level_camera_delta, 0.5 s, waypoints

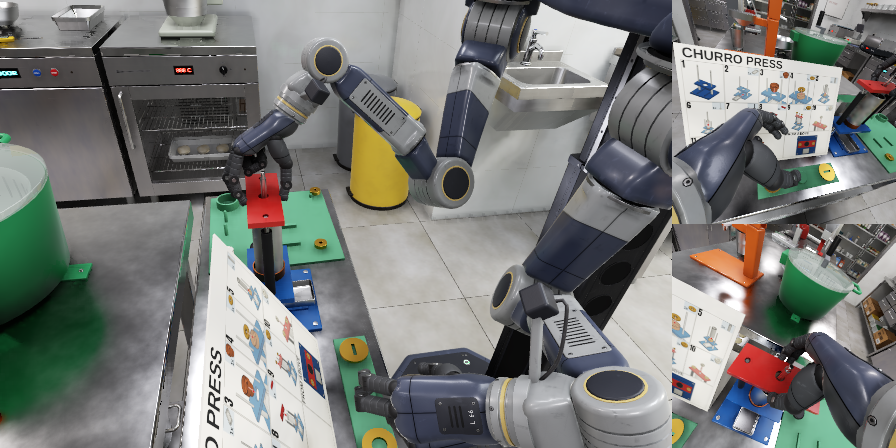R -109 386 610, 5 97 -24, -98 0 -20, 50, tips 16 12 124, 24 77 125, 6 77 125, -10 43 56, -22 41 51. L 91 452 315, -20 67 72, 96 0 27, 59, tips 15 -9 124, 23 -84 125, 6 -84 125, -10 -41 66, -21 -39 60. Base. Camera 643, 2 59 81, 100 -4 0

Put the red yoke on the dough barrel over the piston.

R501514500499500500485t502531493i499485497m499485496r500500500l501499501 L500500500500500500499t500501500i500500500m500499500r500500500l500500500 B500500500
